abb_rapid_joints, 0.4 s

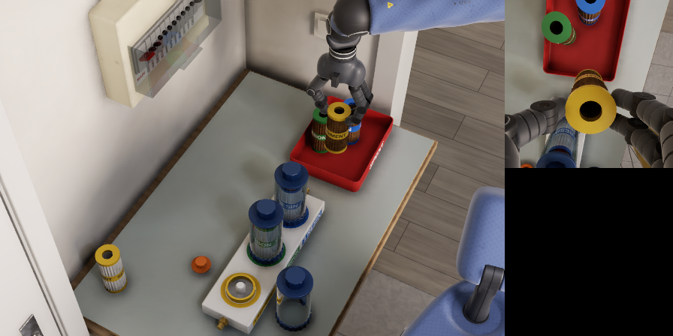R joints 143 33 -126 110 -74 40 -56, 681 -205 1128, -2 -1 -100, -83 -56 2, 45, tips 0 -34 176, 15 34 178, -15 33 177. Torso joints 560. Camera -287 648 2472, 54 -34 -77, -55 -84 -1
MoveAbsJ [142.9,33.1,-125.6,110.2,-74.4,39.5,-55.8], vmax, fine, tool0;
g_MoveTo 44.6;
Set_thumb [0.0,-33.8,175.9];
Set_index [15.2,34.1,177.8];
Set_middle [-15.2,32.5,177.4];
Set_torso [560.1];

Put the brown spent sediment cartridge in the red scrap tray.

MoveAbsJ [138.1,33.8,-128.2,109.6,-71.1,33.5,-55.7], vmax, fine, tool0;
g_MoveTo 29.7;
Set_thumb [0.0,-5.7,165.9];
Set_index [15.2,11.1,170.8];
Set_middle [-15.2,10.0,170.8];
